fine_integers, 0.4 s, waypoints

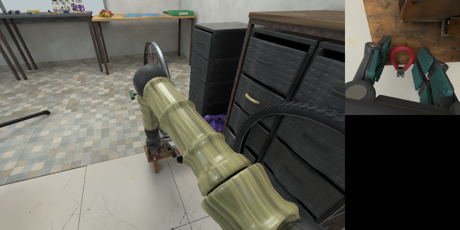R 817 -346 169, 0 0 -100, -54 -84 0, 48. Base. Head -33 36. Camera 124 -48 1040, 68 -44 -59, -54 -84 0
81651,-34640,16938,30138,-8821,-6,4805,0,0,0,-5740,6261

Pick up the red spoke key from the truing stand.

81487,-34172,18571,30030,-9219,420,4806,1,0,2,-5721,6270
